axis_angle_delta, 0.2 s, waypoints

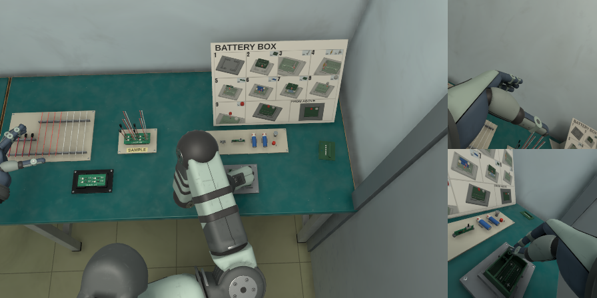R 404 -359 71, 42 -23 -88, -11 -97 20, 0, tips 12 35 105, 14 45 106, 5 37 55, -8 35 49. L 525 149 388, 29 -95 -9, -95 -28 -13, 81, tips 13 10 103, 18 -89 104, 3 -89 105, -11 -90 102. Base. Camera -4 -146 1279, 38 -14 -92, -33 -94 0

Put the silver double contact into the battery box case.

right position: -1.5 -0.8 -1.0; rotation: -0.17 -0.02 -0.99 13.2; gripper: 0.0; thumb: 0.0 0.7 -0.2; index: 0.1 -0.7 -0.2; middle: 0.0 0.0 0.0; ring: 0.0 0.0 0.0
left position: 0.0 0.0 0.0; rotation: 0.46 -0.89 -0.08 0.1
base: 0.0 0.0 0.0
